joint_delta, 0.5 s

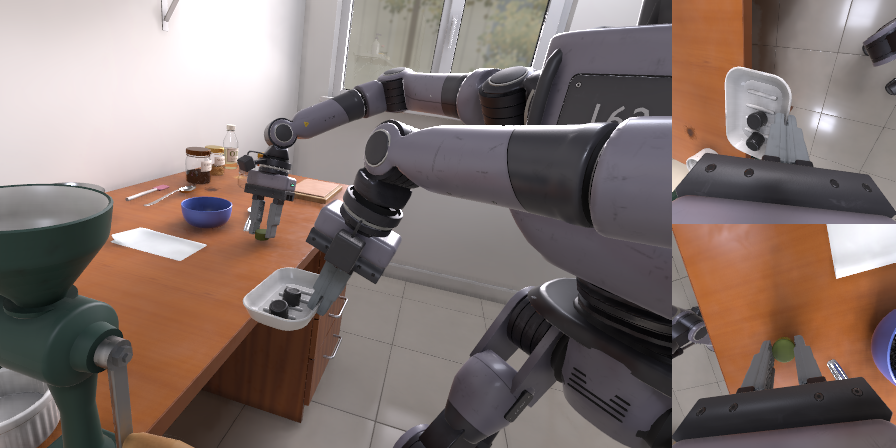R joints 55 93 -79 90 -73 55 -51, 360 -543 28, 21 20 -96, 65 -76 -2, 29. L joints 84 -17 -98 70 -105 68 -48, 405 -188 77, 21 -24 -95, -62 72 -32, 3. Torso joints 314. Camera 616 165 332, -49 -80 -34, -87 49 12

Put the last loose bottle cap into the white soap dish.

R541470584609469635684471 L501501500502499499502497
